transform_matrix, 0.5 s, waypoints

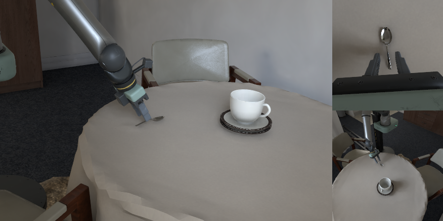R 398 -513 757, 47 1 -88, 2 -100 0, 34. Base. Camera -193 -1518 1295, 51 76 -41, 84 -55 3
matrix: 0.884 0.019 0.467 0.398 0.016 -1.000 0.008 -0.513 0.467 0.000 -0.884 0.757; gripper: 0.034
base: 0.000 0.000 0.000

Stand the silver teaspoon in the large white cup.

matrix: 0.883 0.035 0.468 0.398 0.032 -0.999 0.014 -0.515 0.468 0.002 -0.884 0.742
